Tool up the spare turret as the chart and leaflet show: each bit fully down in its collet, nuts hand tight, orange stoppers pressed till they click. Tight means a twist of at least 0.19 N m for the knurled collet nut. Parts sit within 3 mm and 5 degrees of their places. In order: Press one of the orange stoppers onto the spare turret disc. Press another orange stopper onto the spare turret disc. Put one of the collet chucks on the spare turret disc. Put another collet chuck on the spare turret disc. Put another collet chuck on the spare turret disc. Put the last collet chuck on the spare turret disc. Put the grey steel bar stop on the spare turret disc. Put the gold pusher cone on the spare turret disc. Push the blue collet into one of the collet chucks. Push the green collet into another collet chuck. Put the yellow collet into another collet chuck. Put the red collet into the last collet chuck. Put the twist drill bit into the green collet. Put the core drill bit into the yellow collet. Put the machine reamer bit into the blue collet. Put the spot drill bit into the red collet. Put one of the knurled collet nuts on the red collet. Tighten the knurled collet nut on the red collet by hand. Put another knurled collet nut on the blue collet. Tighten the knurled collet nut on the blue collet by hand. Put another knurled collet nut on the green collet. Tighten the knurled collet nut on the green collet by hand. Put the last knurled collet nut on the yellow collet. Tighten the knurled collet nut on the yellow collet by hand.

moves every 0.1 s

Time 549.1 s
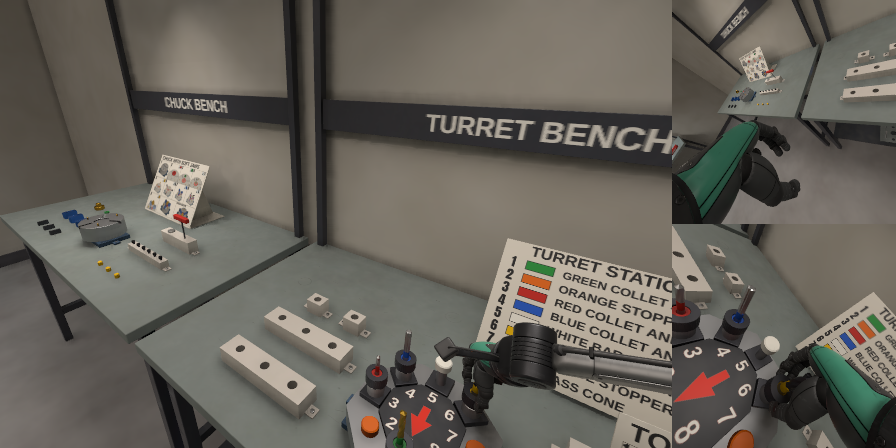C523 R563627354499600499520501598033t516521624i525570625m505568625r490542556l478542551e617548274 L384561321499600499516499401044t515483625i524424625m506424625r490459566l478461559e372545221 E492522

R503499501500519500500
R503499500501519499500
R503499500501518499500
R503499500500518499500
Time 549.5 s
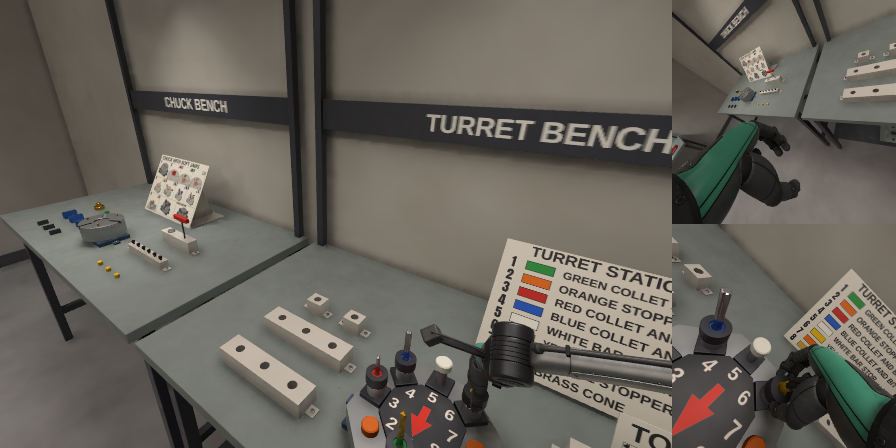C523 R563627354498600500545501589033t515521624i525570625m505568625r490542556l478542551e614549278 L384561321499600499516499401044t515483625i524424625m506424625r490459566l478461559e372545220 E492522

R503499500500519499500
R503499500500519499500
R502499500500518499500
R502499500500518499500
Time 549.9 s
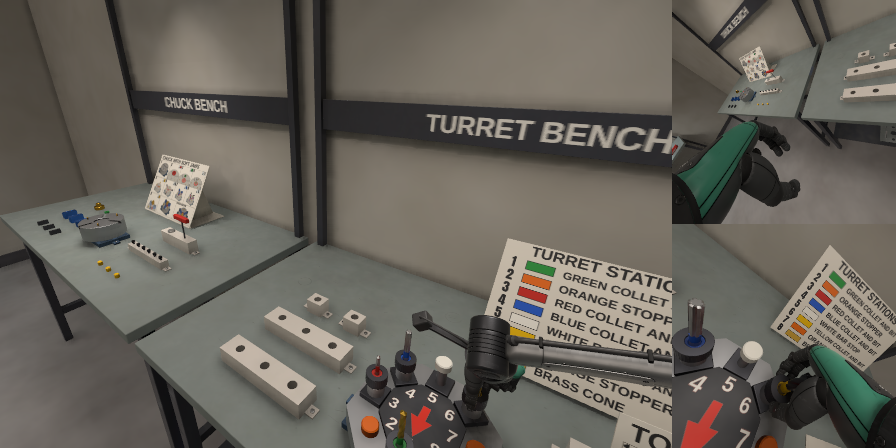C523 R563627353498600500567502574033t515521624i525569625m505568625r490542556l478542551e610551283 L384561321499600499516499401044t515483625i524424625m506424625r490459566l478461559e372544220 E492522

R503499500500519499500
R503499499500519499500
R502499499500518499500
R502499499500518499500
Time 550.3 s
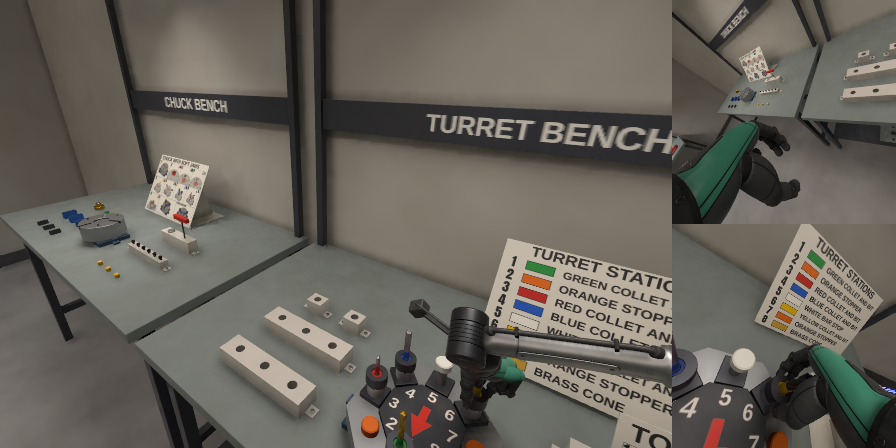C523 R563627353498600500582502557033t515521624i525569625m505568625r490542556l478542551e606553287 L384561321499600499516499401044t515483625i524424625m506424625r490459566l478461559e372544220 E492522

R502499499500519499500e488501511
R502499499500519499500
R502499499500518499500e487500511
R502499499500518499500
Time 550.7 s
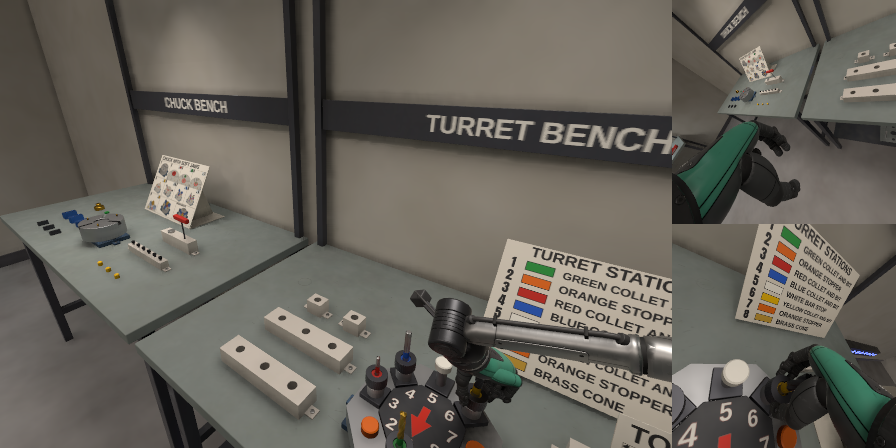C523 R562627353498600501595502530033t514521624i525569625m505568625r490542556l478542551e601554291 L384562322499600499516499401044t515483625i524424625m506424625r490459566l478461559e372545220 E492522

R502499499499519499500
R502499499499519499500
R501499499500518499500
R501499499500518499500
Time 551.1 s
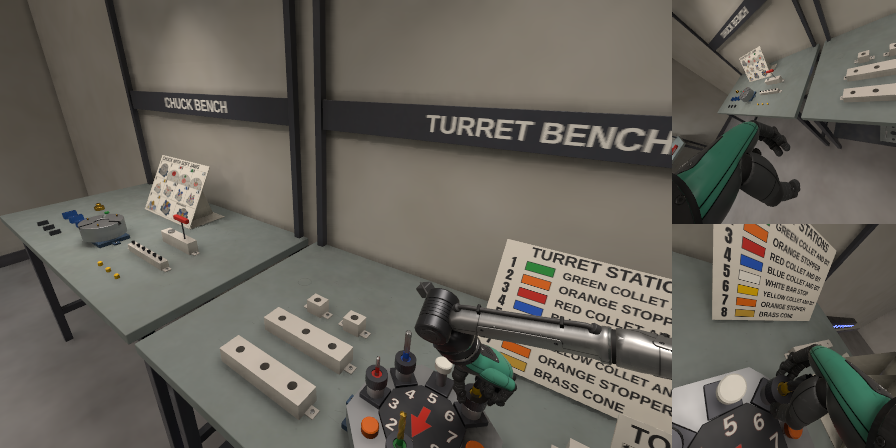C523 R562627353498600501600502504033t513521624i525569625m505568625r490542556l478542551e597555294 L384562322499600499516499401044t515483625i524424625m506424625r490459566l478461559e372544220 E492522

R501499499499518499500
R501499499499518499500e489501507
R501499498500519499500
R501499498500519500500
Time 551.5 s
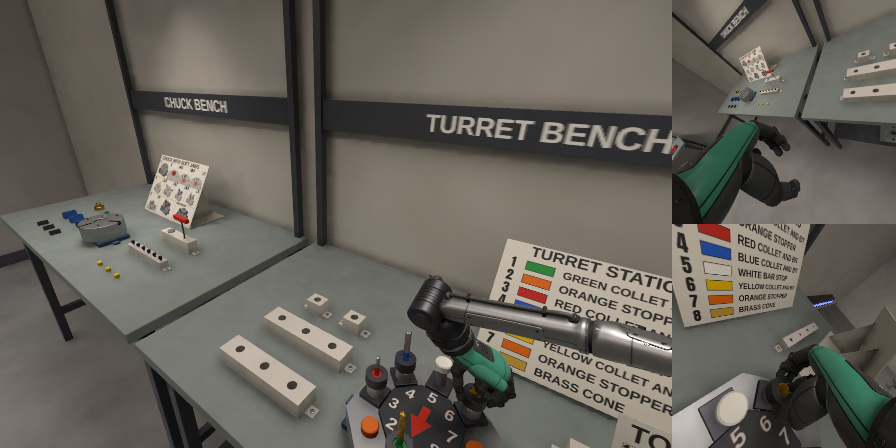C523 R562627353499600502597501478032t509521624i525568625m506569625r490542556l478542551e592556297 L384561321499600499516499401044t515483625i524424625m506424625r490459566l478461559e372544220 E492522

R500499498499519500500t509536487m500484494r500501500
R500499498499519500500
R500499498499518500500t512536487i496482494m500483493
R500499498500516500500
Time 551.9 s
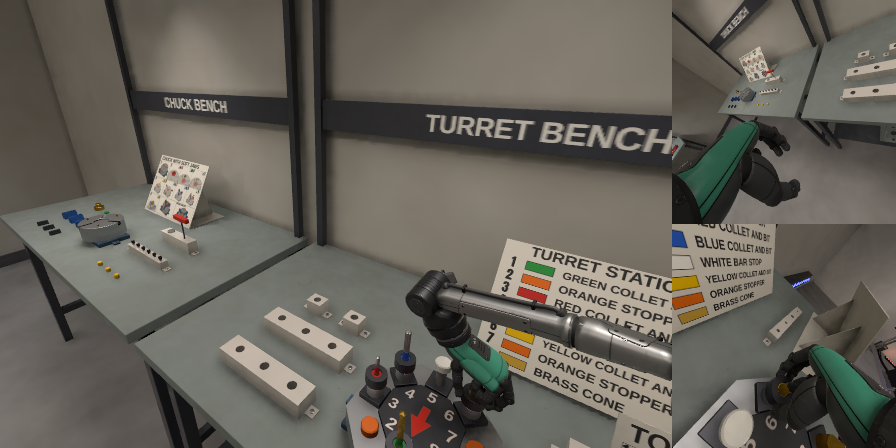C523 R562627353499600501588501453033t509521624i524568625m507569625r490543556l478542551e588559299 L384561321499600499516499401044t515483625i524424625m506424625r490459566l478461559e372544220 E492522

R500499499500510500500
R500499499t512536487
R500499498499501500500
Rt515537487
R500499499
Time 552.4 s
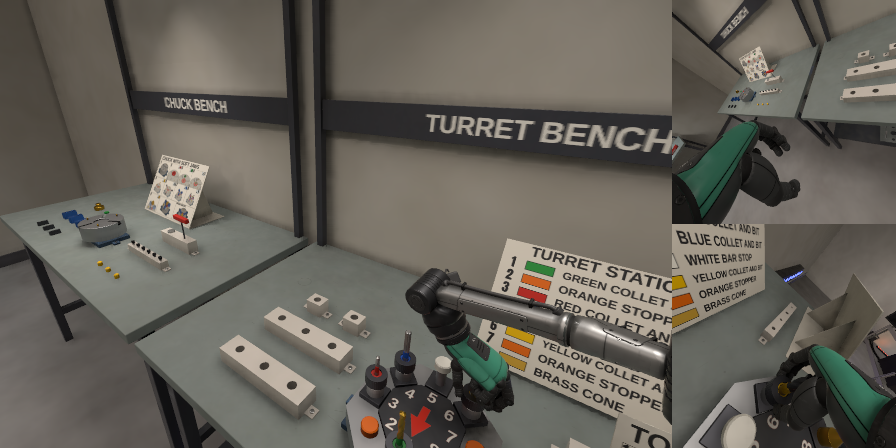C523 R562627353499600501586501449033t509521624i524568625m508569625r490543556l478542551e587559299 L384561321499600499516499401044t515483625i524424625m506424625r490459566l478461559e372544220 E492522

R500499499500501500500
Rt511527493i498487497m499488496
Rt503508499i499496499m500496499
Rt500499500i500501500m500501500
Rt500499500i500501500m500501500
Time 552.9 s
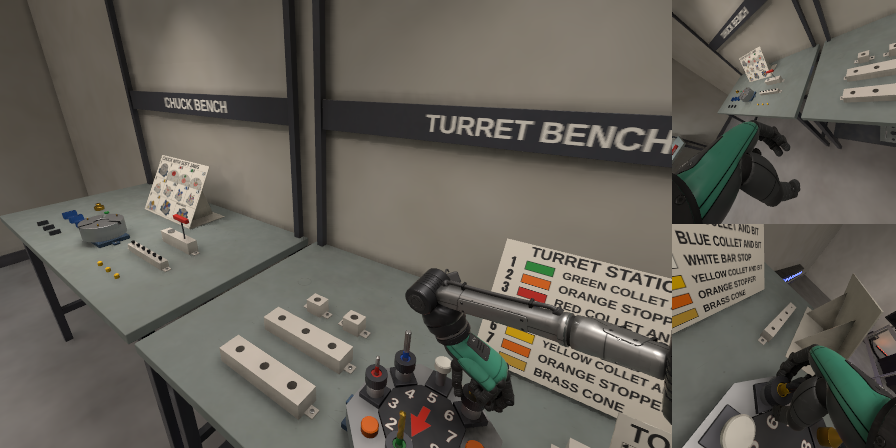C523 R562627353500600501586501448036t509519624i524569625m508570626r490543556l478542551e587559299 L384561322499600499516499401044t515483625i524424625m506424625r490459566l478461559e372544220 E492522

Rt500499500i500502500m500502500
Rt500499500i500502500m500503500
Rt502495500i500507500m500506500r500499502l500499501
Rt505490500i500512500m499510500r500498504l501498503
Rt505493500i500509500r500499503l501498506
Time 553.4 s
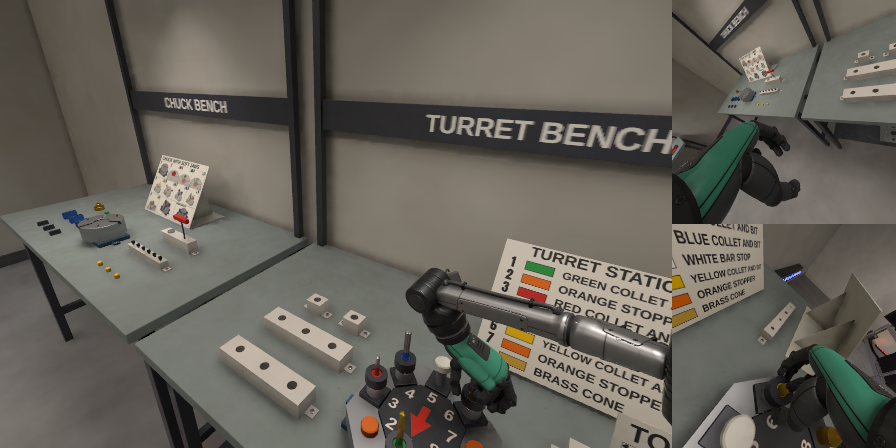C523 R562627353500600501585501448044t509516624i524574625m508575626r490542557l478541551e587559299 L384561322499600499516499401044t515483625i524424625m506424625r490459566l478461559e372544220 E492522

Rt504497500i500505500r500499506l500500504
Rt502501500l500499502
Rr500499505l500500502
R500496500
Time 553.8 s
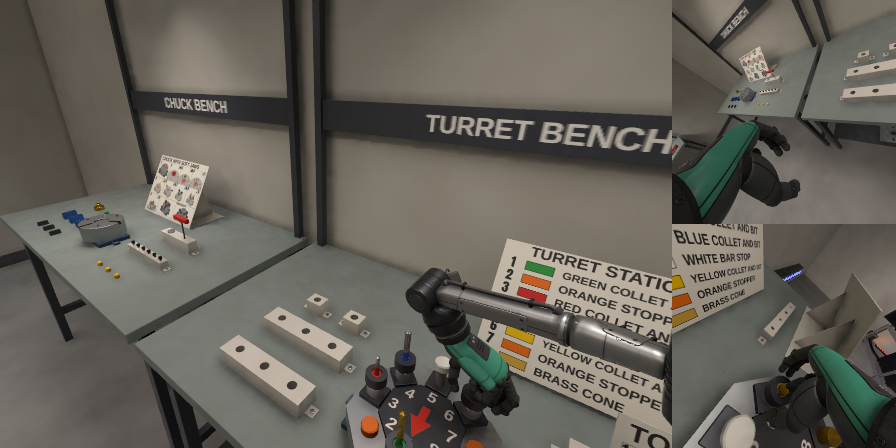C523 R562627353499600501585501448055t514511624i524581625m507582626r490540564l478540556e587559299 L384561322499600499516499401044t515483625i524424625m506424625r490459566l478461559e372544220 E492522

R500486501r500500502
R500474502500499500500l501500502e504482502
R500466501r500500501e506475502
R500462500e505471503
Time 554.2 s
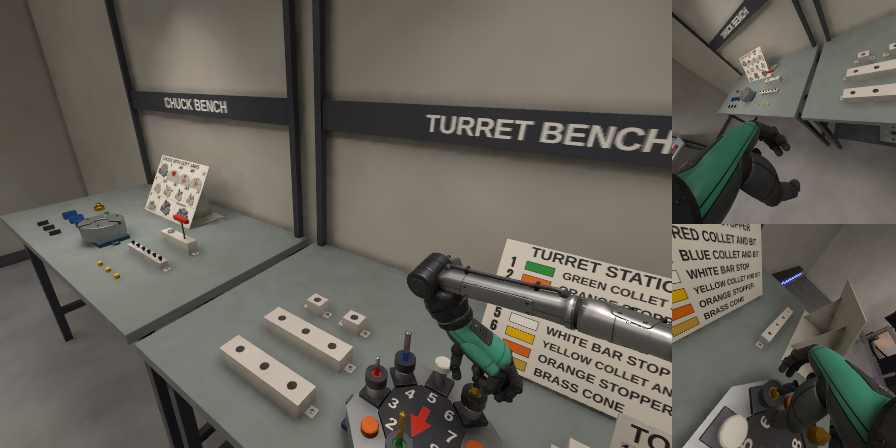C523 R562618354499600501586501449055t514511624i524581625m507582626r490540566l479540559e588553300 L384561322499600499516499401044t515483625i524424625m506424625r490459566l478461559e372544220 E492522

R500460499l500499501e504467502
R500456500e502460501
R500449501e500453499
R500445500e497451498 Le499498499
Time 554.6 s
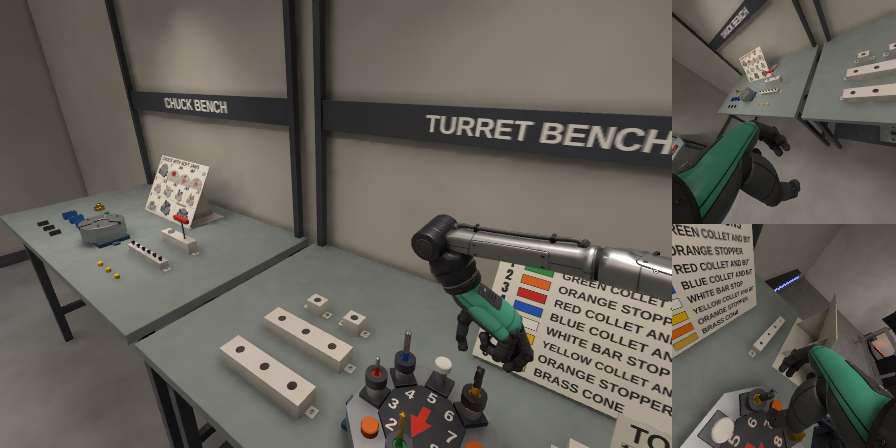C523 R562603353500600501586501449055t514511624i524581625m507582626r490540566l478539560e590537300 L384561322499600499516499401044t515483625i524424625m506424625r490459566l478461559e372544220 E492522

R499442500e494450495
R499442500e490451493
R499441501e488452490
R500455500e487461490
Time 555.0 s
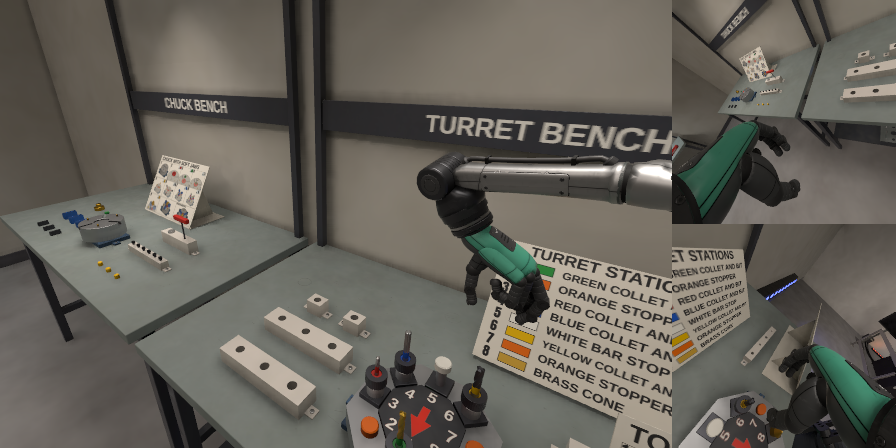C523 R562576354500600501586501449055t514511624i524581625m507582626r490540566l478539560e586517297 L384561322499600499516499401044t515483625i524424625m506424625r490459566l478461559e372544220 E492522

R500492500e492483496
R501528500e498505503
R501538500e501514506
R501527501e501510504
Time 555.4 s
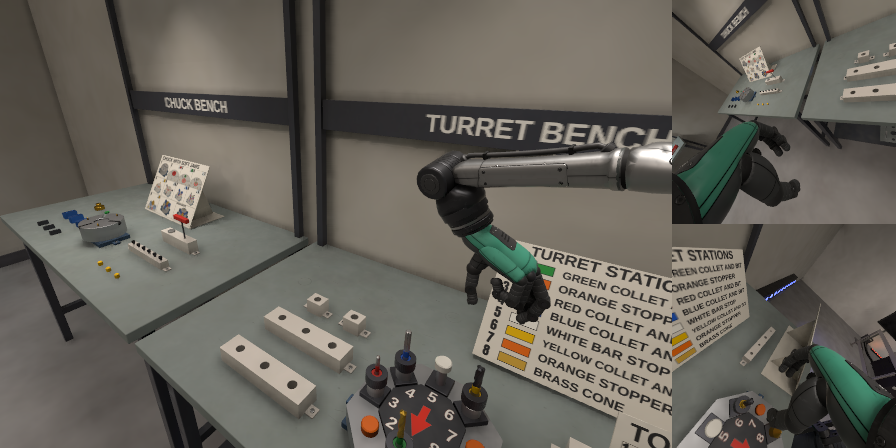C523 R562580353500600501586501449055t514511624i524581625m507582626r490540566l478539560e584514297 L384561321499600499516499401044t515483625i524424625m506424625r490459566l478461559e372544220 E492522

R500513500e500504502
hold
hold
hold
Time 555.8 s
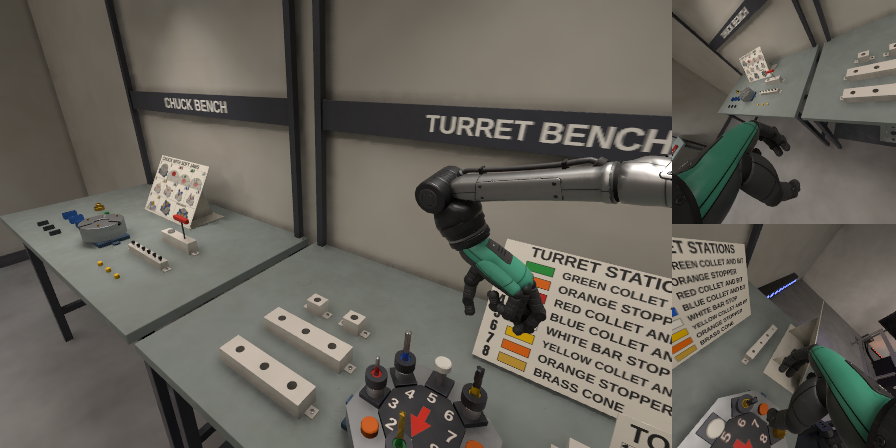C523 R562583353500600501586501449055t514511624i524581625m507582626r490540566l478539560e584516298 L384561322499600499516499401044t515483625i524424625m506424625r490459566l478461559e372544220 E492522

hold
hold
hold
R500500500 E497502
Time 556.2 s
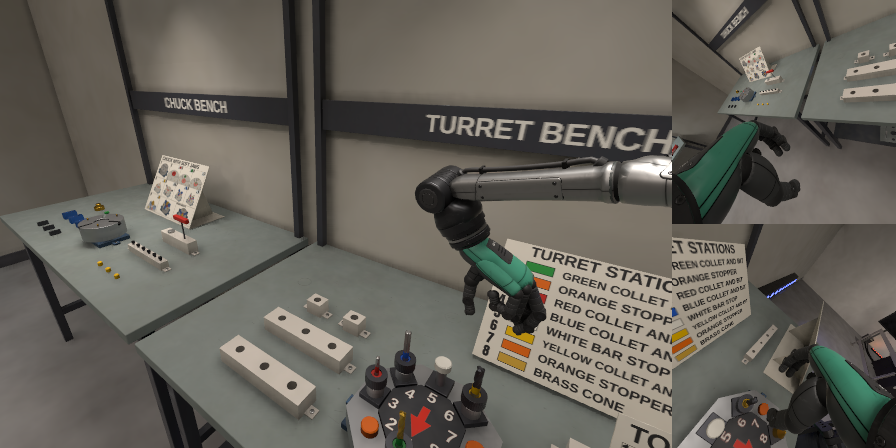C523 R562583353500600501586501449055t514511624i524581625m507582626r490540566l478539560e584516298 L384561322499600499516499401044t515483625i524424625m506424625r490459566l478461559e372544220 E492522

E479515
E449536
E416560
E393576
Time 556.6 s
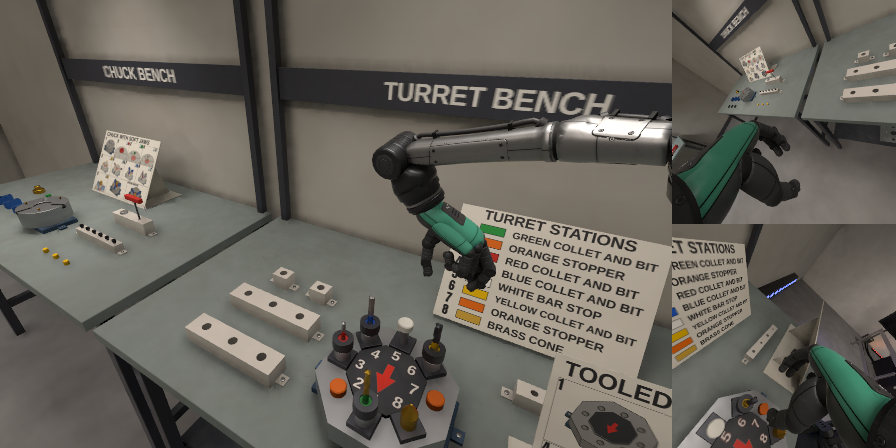C530 R541581363500600501593501463055t514511624i524581625m507582626r490540566l478539560e572513311 L370559302499600499531499405044t515483625i524424625m506424625r490459566l478461559e374541200 E482529

E387580
E401570
E433548
hold
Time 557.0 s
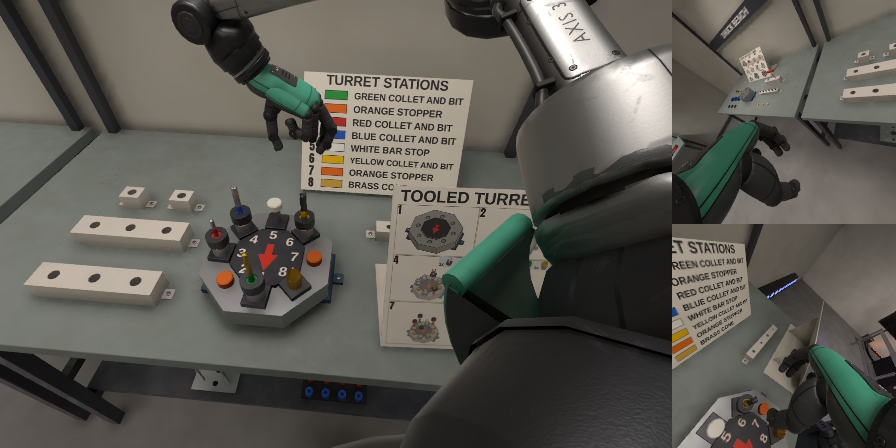C546 R486575371499600501600501501055t514511624i524581625m507582626r490540566l478539560e534507335 L351553250500600499565499424044t515483625i524424625m506424625r490459566l478461559e394535157 E460545

hold
hold
hold
hold
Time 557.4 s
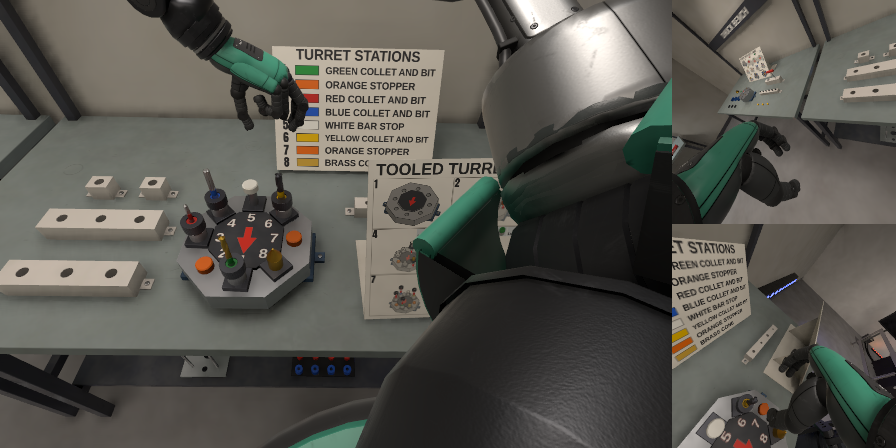C549 R475574370499600501600501509055t514511624i524581625m507582626r490540566l478539560e525506338 L350552239500600499571499430044t515483625i524424625m506424625r490459566l478461559e400534150 E455548

hold
hold
hold
hold
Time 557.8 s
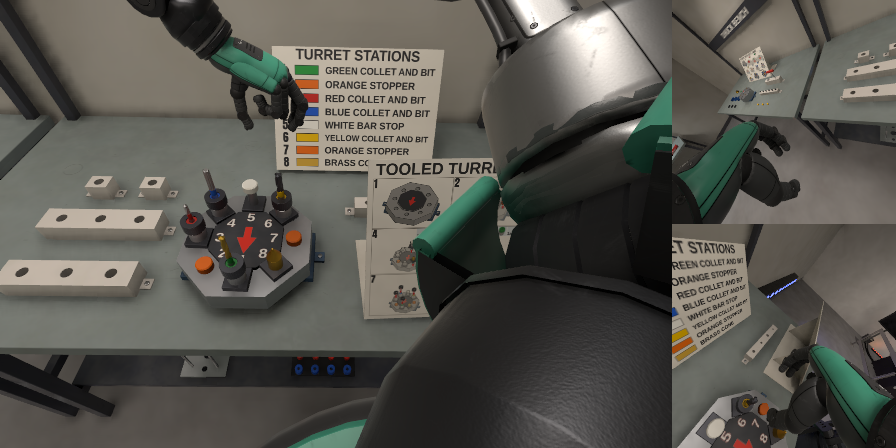C549 R474574370499600501600501509055t514511624i524581625m507582626r490540566l478539560e525506338 L350552238500600499571499430044t515483625i524424625m506424625r490459566l478461559e400534150 E455548

hold
hold
hold
hold
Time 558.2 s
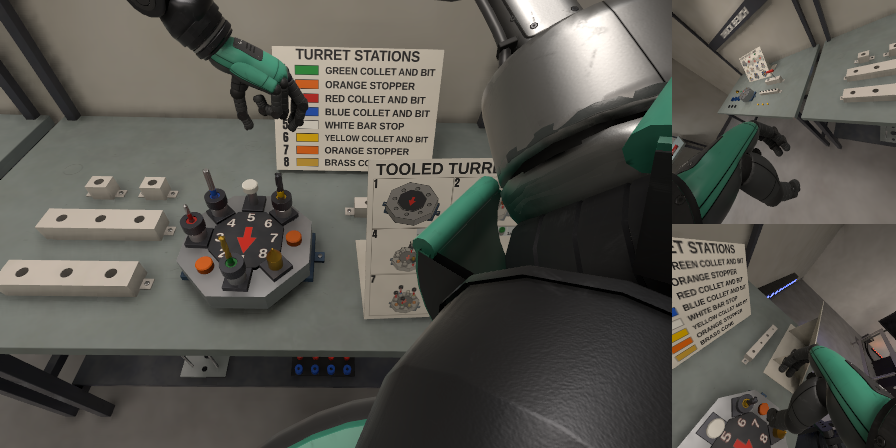C549 R474574370499600501600501509055t514511624i524581625m507582626r490540566l478539560e525506338 L350552238500600499571499430044t515483625i524424625m506424625r490459566l478461559e400534150 E455548

done
